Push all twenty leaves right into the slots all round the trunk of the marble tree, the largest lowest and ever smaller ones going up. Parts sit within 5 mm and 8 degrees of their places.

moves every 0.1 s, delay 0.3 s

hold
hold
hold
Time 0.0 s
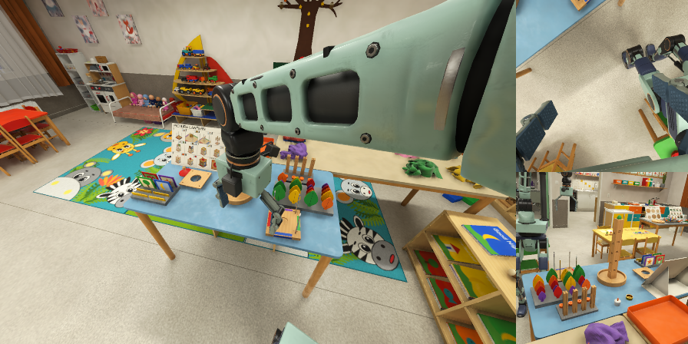C540 R497595316501600499586499449138e543504245

hold
Re504500503
hold
Re506501504
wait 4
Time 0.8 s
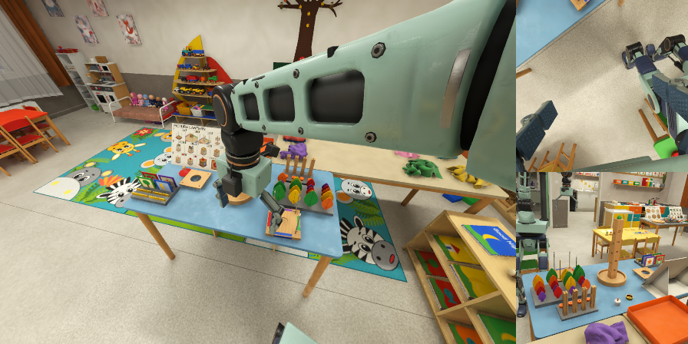C540 R497594316500600499586499449138e545504246

B502502500
B506507500
B511513500
B516519500
B520523500
B523527500
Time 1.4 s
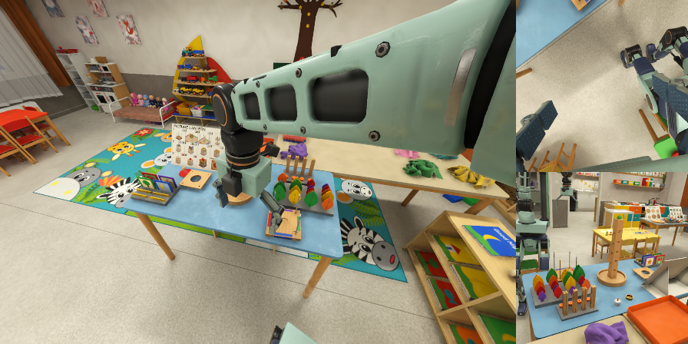C540 R497594316500600500586500449138e545504246

B526531499
B528533499
B529535500
B530536500
B531536500
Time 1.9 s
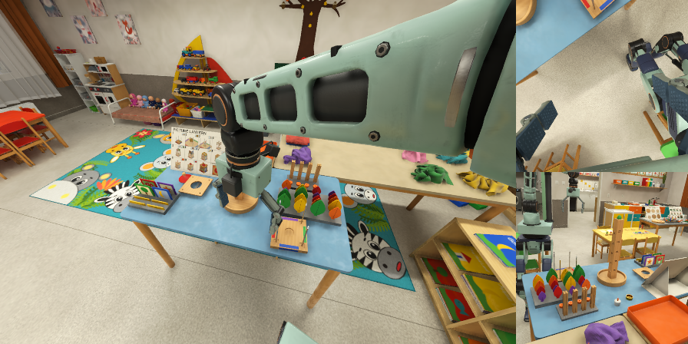C540 R497594316500600500586500449138e545504246

B530535499
B528533499
B526531500
B523527500
B519523500
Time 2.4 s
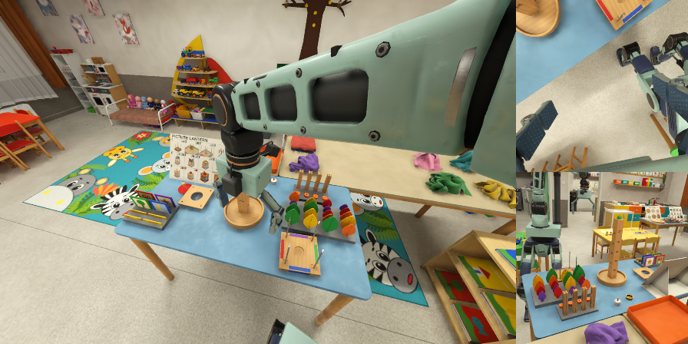C540 R497594316500600499586499449138e544504248

B515518500
R500500499 B511513500
B507508500
hold
hold
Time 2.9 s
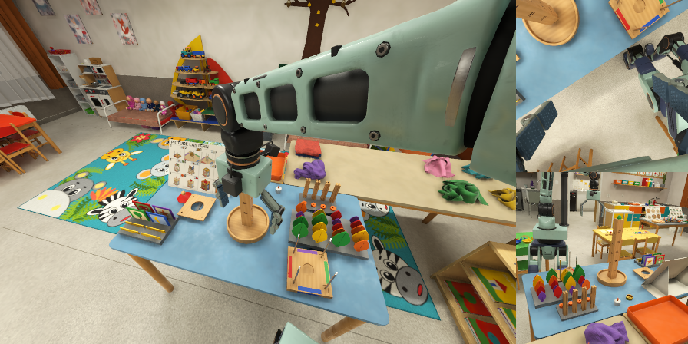C540 R497594316500600499586499449138e545504247

R500500506500498502460
R500501515500495504460
R498502527500493507460
R495502536500491508460
R493504543500490506464
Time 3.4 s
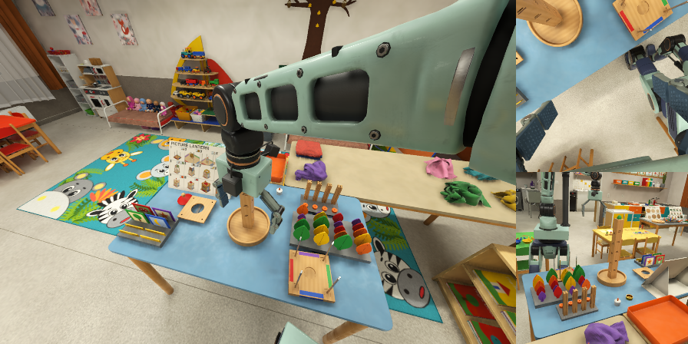C540 R497594317499600500586500450136e547504248

R490505546501491504500
R488504546501493501500
R487503545502493498500
R488502544502494495500
R489499540502495494500
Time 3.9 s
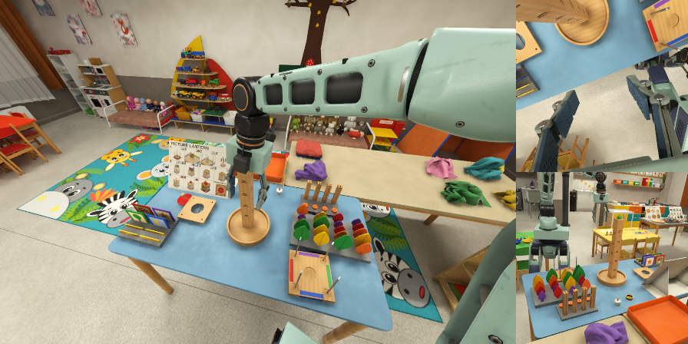C541 R494596337489599498593509464078e558512272

R492498532503496494500
R495498523503497495500
R497497511
R499498503
hold
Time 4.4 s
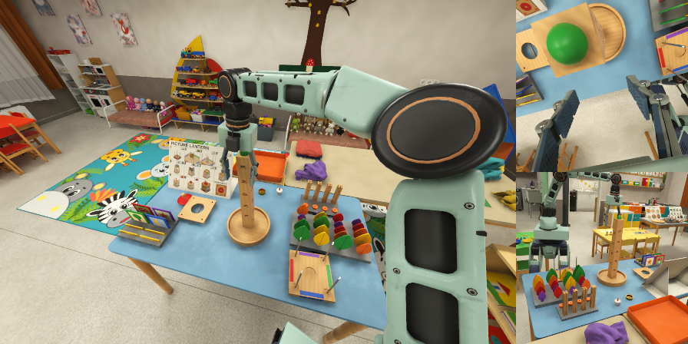C540 R488597360499600499597501475078e547527296

hold
hold
hold
R500500501
R499499501
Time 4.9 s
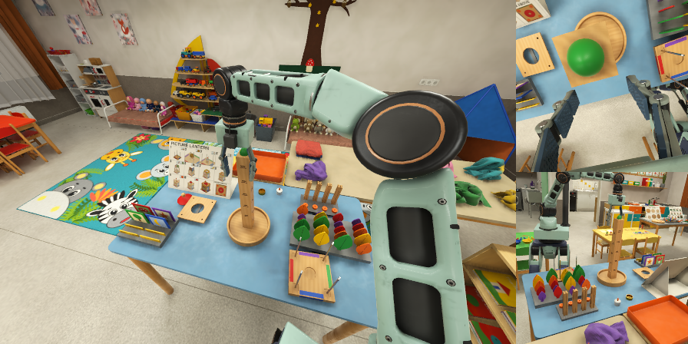C540 R487597362500600500597500476078e546527296

hold
R500500500
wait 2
R503502506500499500500
R507505514500498500500
R509509522e500516516
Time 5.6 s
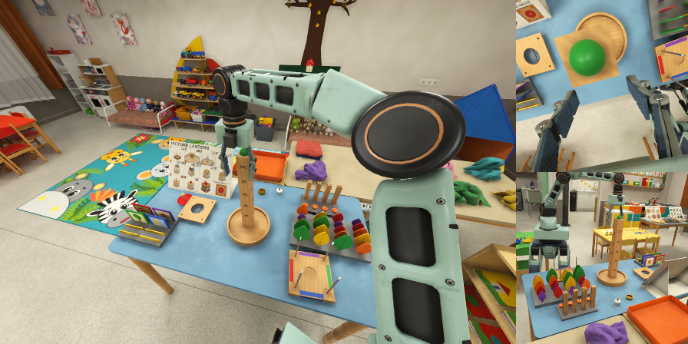C540 R487597362500600500597500476078e546528296

R508511527500499500500
R506510525
R504507517
R502503509500500500500
hold
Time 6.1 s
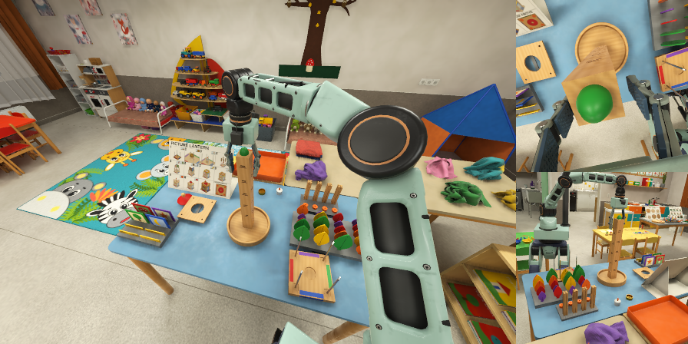C540 R490600372500600500598500478078e545533302

hold
R500500500501500500460
R500500500500500500460
R500500500500500500460
R500500500500500500460
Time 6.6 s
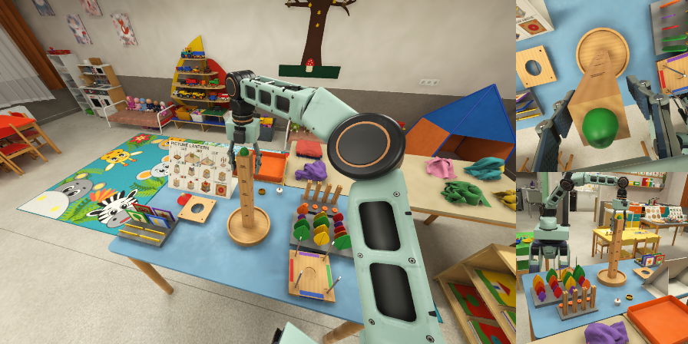C540 R491602376500600500598500478078e544537305

R500500500500500500460
R500500500500500500460
R500500500500500500490
R500500500500500500490
R500500500500499500490
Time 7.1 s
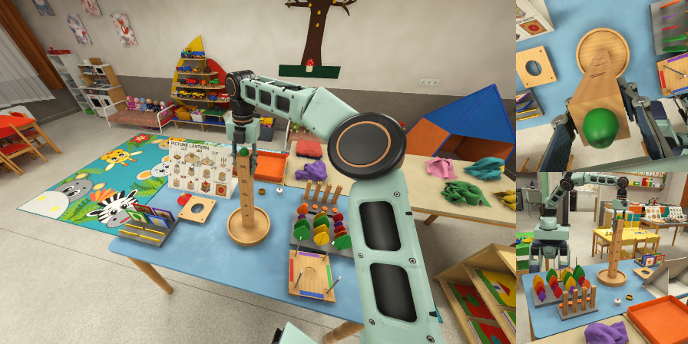C540 R491602376500600500598500478048e544537305

R500498500500496500500
R500495500500491500500
R500495500500483500500
R499495499501477500500
R499495499501472500500
R500495499501470501500
R501495500500468501500
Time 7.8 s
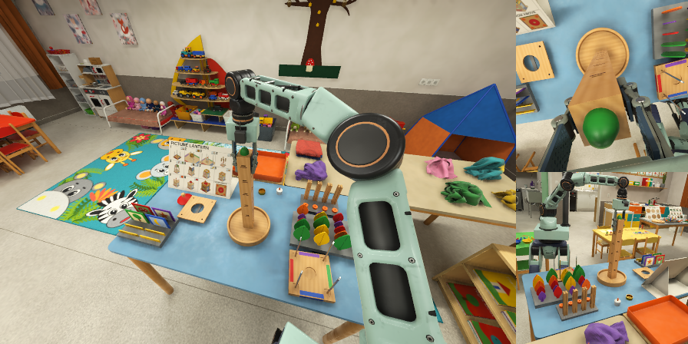C541 R491601376500600499600499494048e544537305

R500495499500468500500e504505505
R499496499501467500500
R500496499501468500500
R501496499500468500500
R500496499500468500500
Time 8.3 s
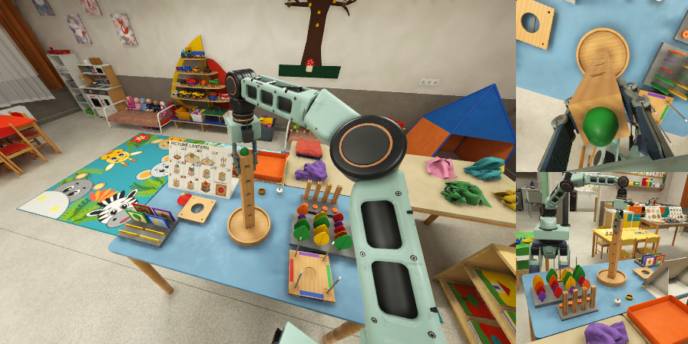C541 R491601375501600500588500548048e546539307

R499496499500468500500
R500496500501468500500
R499497500501468501500e503505504
R500497498500467500500
R500497499500468500500
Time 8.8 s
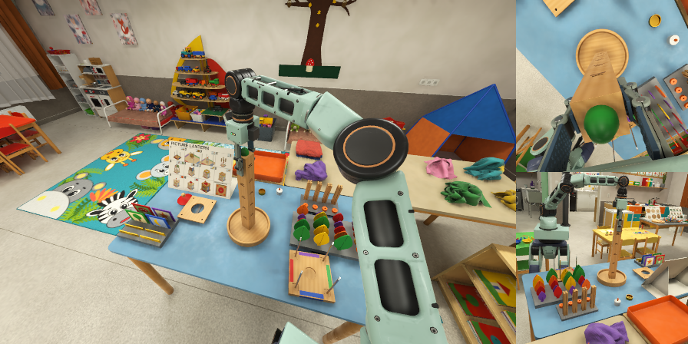C541 R491601376500600500547500588047e547541308

R500497499500468500500
R500497499500471500500
R500498499501475500500
R500499499500482500500
R500500499500487499500e501505503
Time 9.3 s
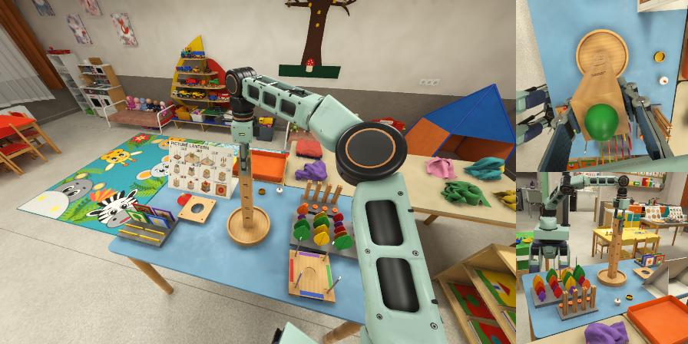C541 R491600376500600500491500600048e548543309

R500500500500493499500
hold
hold
R500501500500497500530
hold
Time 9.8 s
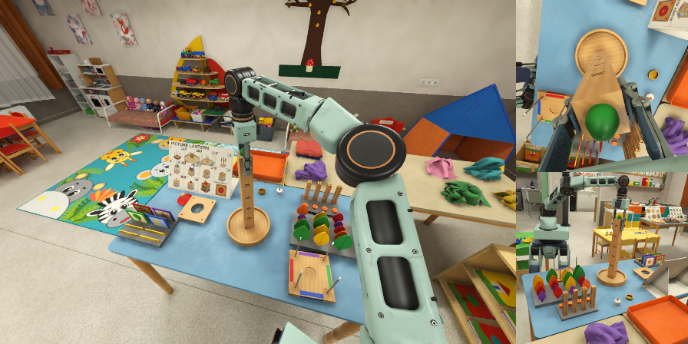C540 R491600376500600500470500595048e548544310

hold
hold
hold
hold
R505498501
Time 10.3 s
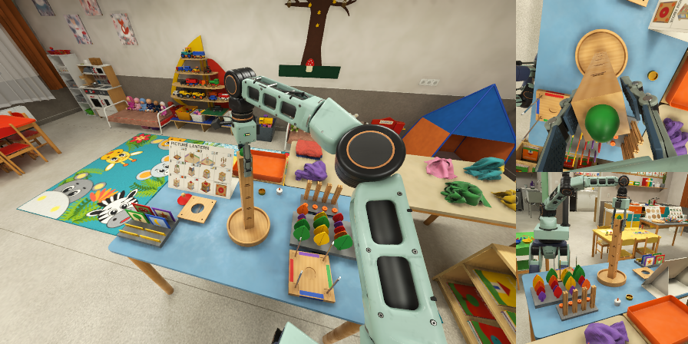C540 R491600376500600500468500595067e548544311

R513495504
R520496505500501501500
R524501505500502501500
R530509504499503501500
R538519502499505502500
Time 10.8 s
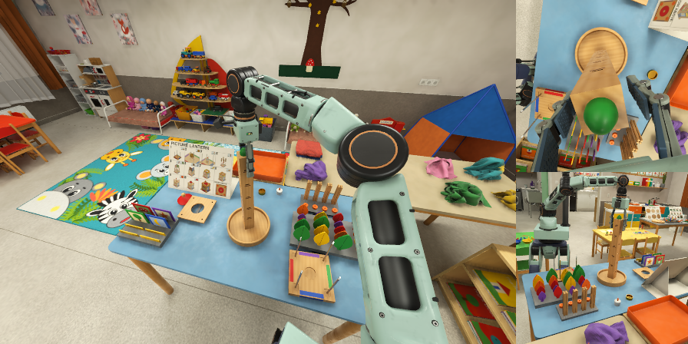C540 R494599376500600500467500594078e550544310

R545527500498507504500
R547530498498507505500e547506491
R546530498499507504500e545508490
R544530497499508504500
R545531495499508505460
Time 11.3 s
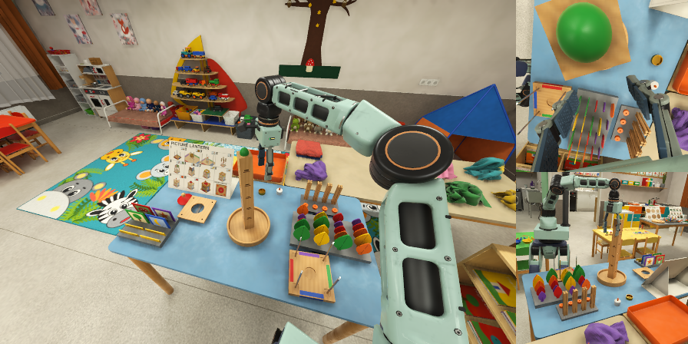C540 R515608378495600498476501597078e571545307

R545532495499508505460
R545532494499508505460
R544532494499508505460e535515484
R545532493499509505461e534516483
R545531493500509504500e532516481
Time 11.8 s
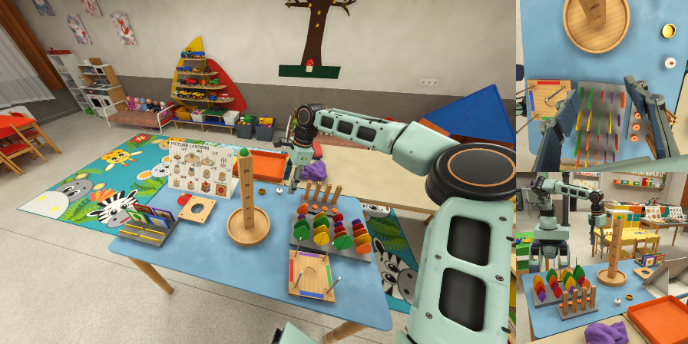C540 R539626376486599498490500600059e592549299

R545531491500508504500
R544531491500508505500
R545532491501508505500
R543531490501508504500
R537526491501507504500
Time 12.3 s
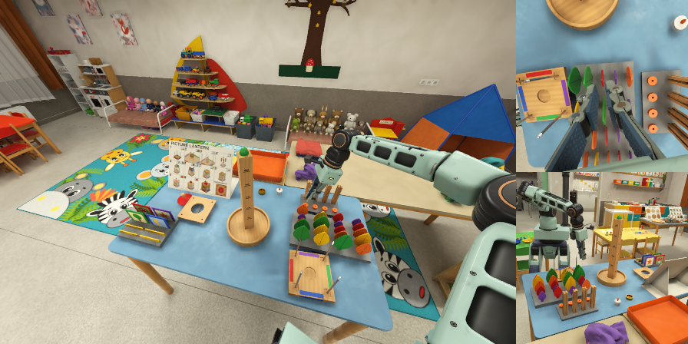C540 R561641372478597500505501600014e607556291

R528520493501506503500e517515484
R519512495501504501500
R508505498
R501501500
hold
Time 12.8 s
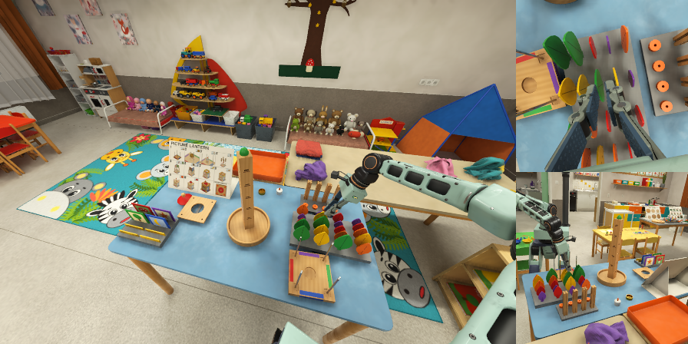C540 R583657367469595505519501598014e620567279

hold
R499505495499501500500
R498512492499502499500
R496521495500502499500
R492528499
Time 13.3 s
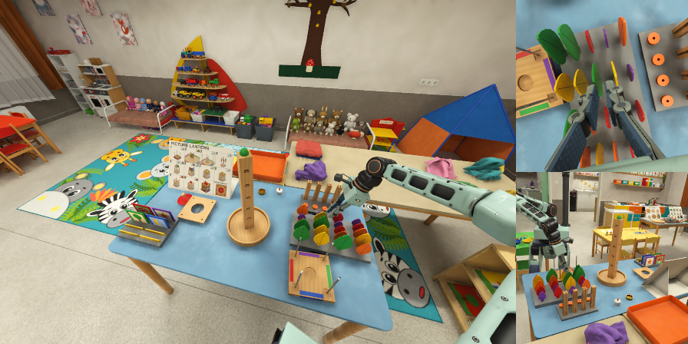C540 R584658367470595506520500598014e621567279

R490530501
R491527502
R494521502e500514507
R495516501
R498508500
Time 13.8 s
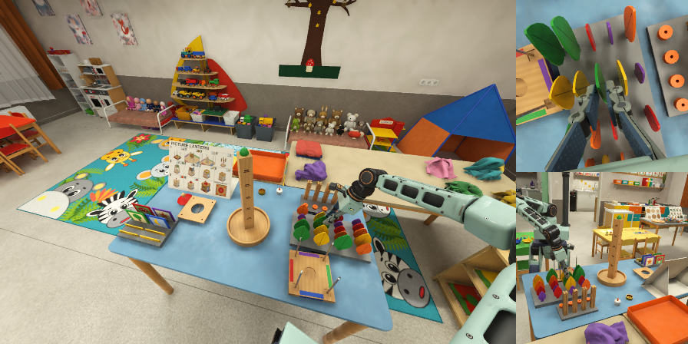C540 R581670365470595506522501598014e621570281

hold
hold
R500500500500500500487
hold
hold
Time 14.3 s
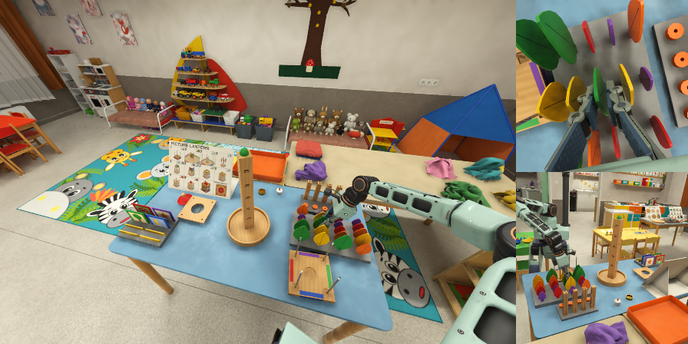C540 R578677365471595506522501598014e621574283

hold
hold
hold
R500498500
R500491500
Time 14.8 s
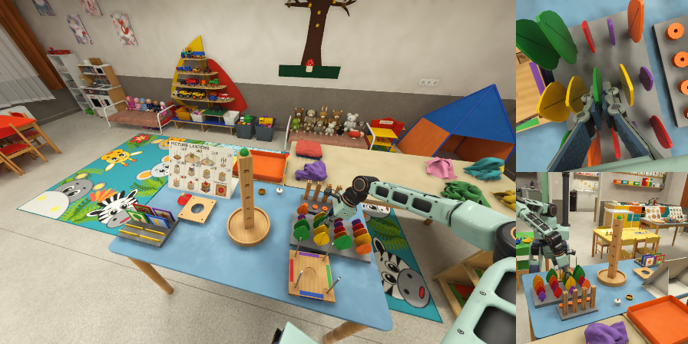C540 R578677365471595506522501598003e621574283

R499483500499501500500
R497477501497503502500
R494474503495505505500
R491474505493507508500
R489476506491509510500
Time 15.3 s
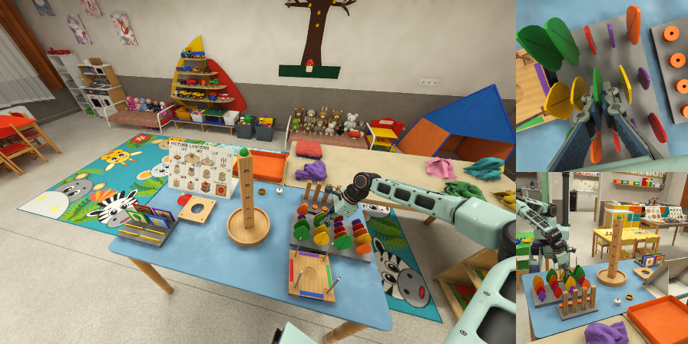C540 R578672365470595505523502597003e620572283

R488478506489510511500
R488481507489510512500
R487483508490510512500e496514511
R487484508490510511500e496514510
R486488509490511511500
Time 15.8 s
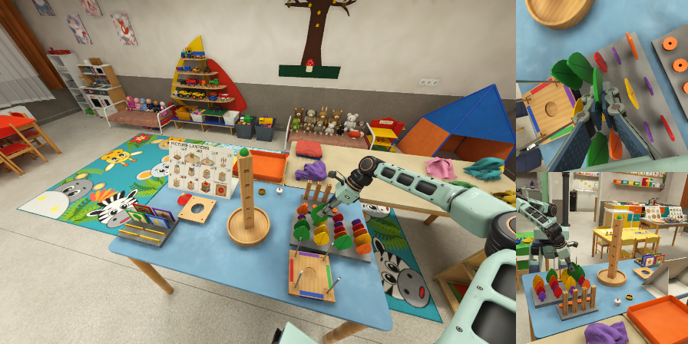C540 R572657368453588495537525589003e617573288

R485492511490511511500
R483497513490510511500
R482500513490510511500
R480503512490511511500
R479504510490510511500
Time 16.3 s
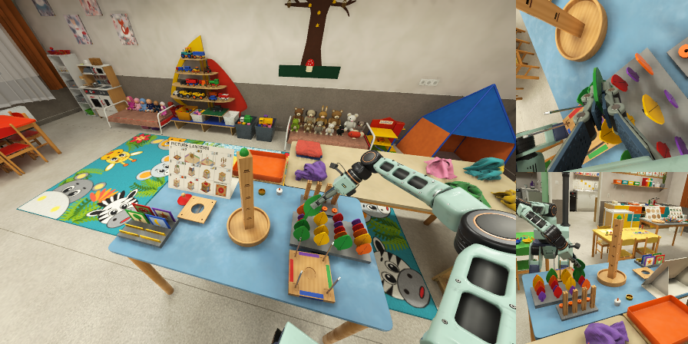C540 R565652373437577491546547575003e615579293

R479506509489510511500
R479506509489510512500
R479506509489509512500
R479506508489509511500
R479507508489509511500
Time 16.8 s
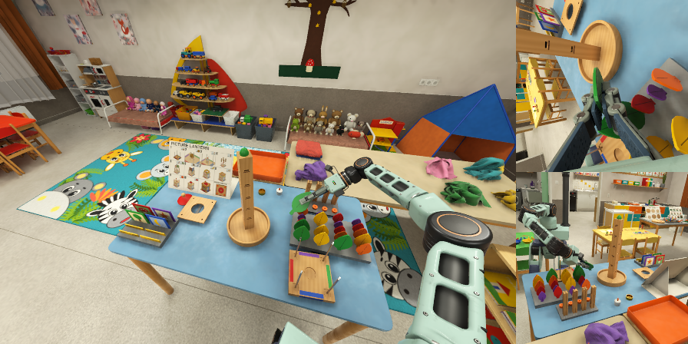C540 R553654379419558490546572552003e609592301

R480507508489509511500
R480507509489509511500
R479507509489509512500
R480506509489509512500e494526501
R482506509489508511500e493524500
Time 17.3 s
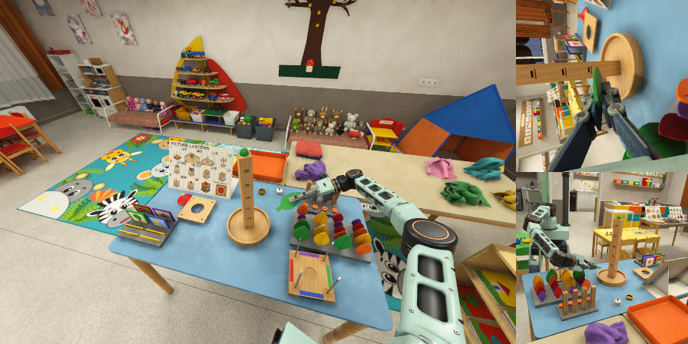C540 R541658384408539494536589527003e604604304

R486505507491506508500e494517500
R489504505494504506500
R495501503497503503500
hold
hold
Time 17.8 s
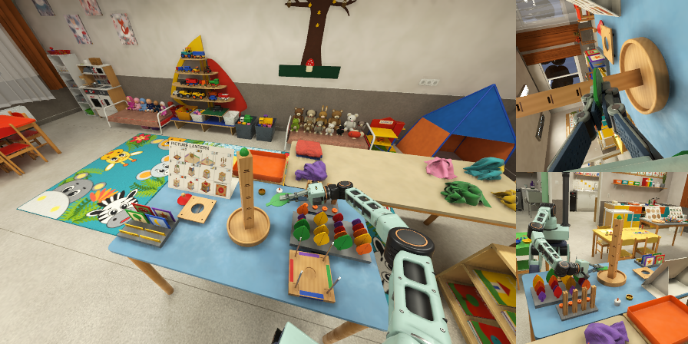C540 R532661388402522501522597507003e601615305

hold
hold
hold
R491503495501499500500
R481505490
R475507488501499500500
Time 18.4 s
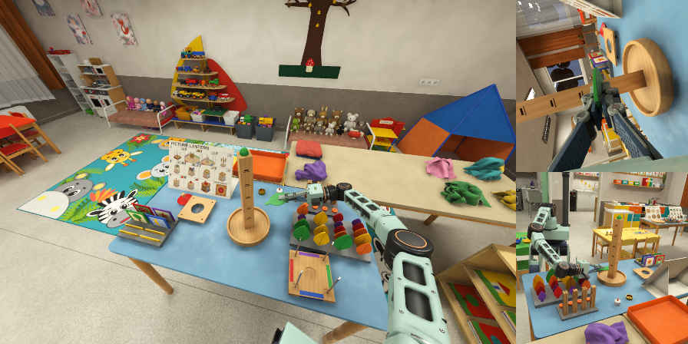C540 R532661388402521502521598506003e601615304

R474506488
R479505491500499501500
R486503494
R489503496
R491502498
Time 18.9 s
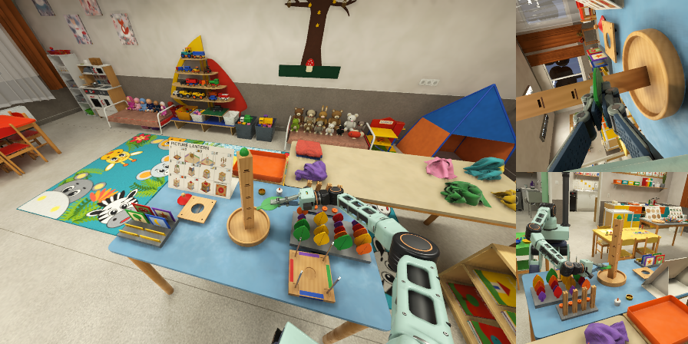C540 R521663382402521501521598507003e604615302

R492502498
R490503497
R488503496
R494502498
R496501499
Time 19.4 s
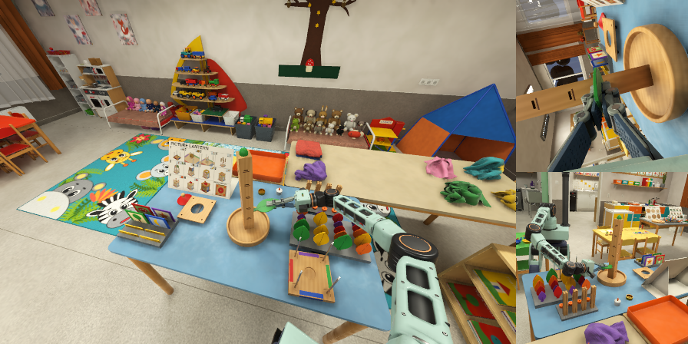C540 R516665381402520501520598507003e603616302

R497501499
R498501499500500499500
hold
hold
R499501499500499500514
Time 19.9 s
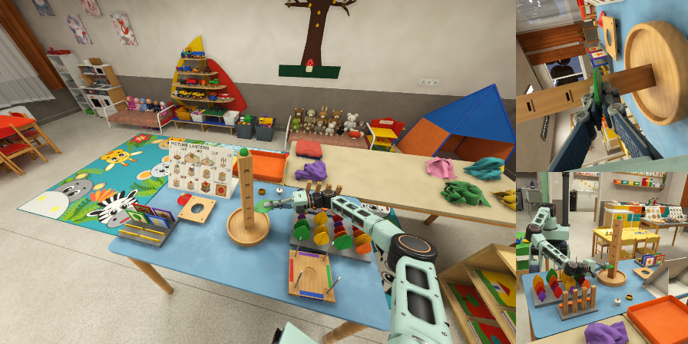C540 R514665380402520501520598507003e603617302

hold
hold
hold
R502499501
R511497501
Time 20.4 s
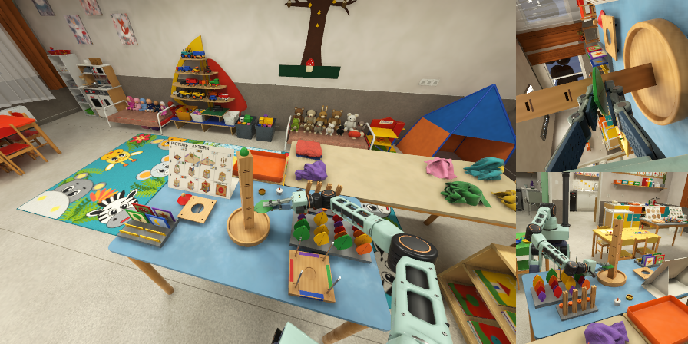C540 R513665380402520500520598507020e603617302

R522495500
R533493499
R538492498501499499500
R533493496505497495500
R525494494509495491500e510483495
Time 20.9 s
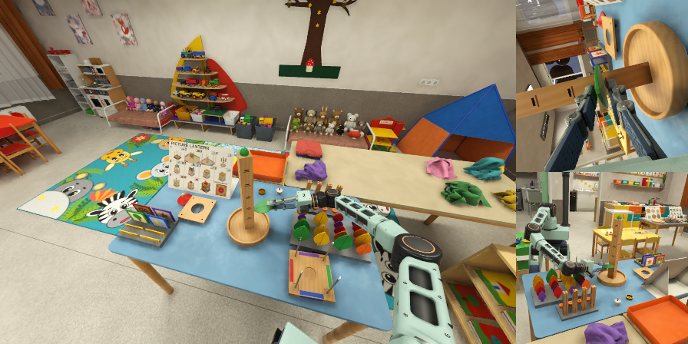C540 R522663380402520500520598507020e606615300

R521493493511493488500e509479496
R520494492512492487500
R520495491512492487500
R520496491512492487494
R520494491512491487500
